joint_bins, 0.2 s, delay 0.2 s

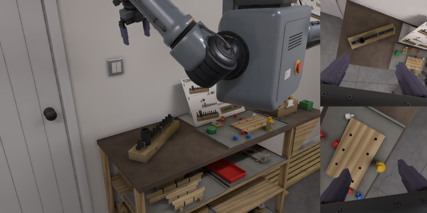R joints 80 127 -112 129 -54 -28 -26, 144 -583 165, 11 -26 -96, -94 -35 -1, 94. L joints 138 19 -110 89 -65 41 -24, 513 20 574, 17 -28 -94, -26 -94 23, 94. Torso joints 754. Base. Camera -290 824 692, 61 -71 -36, -77 -64 -5

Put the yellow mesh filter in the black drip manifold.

127 128 127 129 128 127 131 255 128 128 128 128 128 128 128 255 128 128 128 128
